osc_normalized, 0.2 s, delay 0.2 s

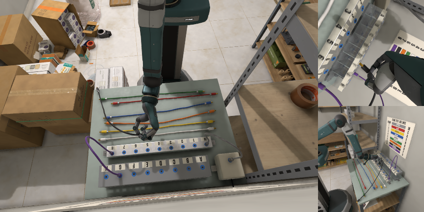R 697 -117 165, 66 -69 -32, 72 70 -2, 0, tips 17 37 106, 19 53 108, 7 45 62. Base. Camera 884 -10 827, -44 -3 -90, -1 100 -3

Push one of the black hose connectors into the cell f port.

[0.207, -0.037, -0.002, -0.001, -0.017, -0.005, 0.99, 0.000, 0.000, 0.000, 0.000, 0.000, 0.000, 0.000, 0.000, 0.000, 0.000, 0.000, 0.000]
